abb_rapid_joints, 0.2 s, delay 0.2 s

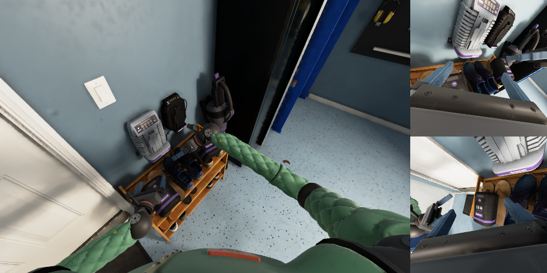R joints 28 26 -50 103 -100 64 -13, 632 92 391, -13 80 -58, 81 -26 -53, 110. L joints -14 48 -43 132 -50 -56 -81, 493 217 372, 95 -2 -30, 7 -96 27, 110. Torso joints 789. Camera 136 -4 1085, 65 -6 -75, -8 -100 0
T_ROB_R: MoveAbsJ [28.2,25.7,-50.0,103.0,-100.3,64.2,-12.8], vmax, fine, tool0;
T_ROB_R: g_MoveTo 110.0;
T_ROB_L: MoveAbsJ [-13.5,47.9,-43.0,131.8,-49.8,-56.4,-81.2], vmax, fine, tool0;
T_ROB_L: g_MoveTo 110.0;
Set_torso [789.0];

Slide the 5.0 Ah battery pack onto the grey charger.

T_ROB_R: MoveAbsJ [30.6,23.2,-55.9,100.2,-103.4,71.9,1.3], vmax, fine, tool0;
T_ROB_L: MoveAbsJ [-15.8,52.0,-41.6,132.3,-35.8,-51.9,-74.7], vmax, fine, tool0;
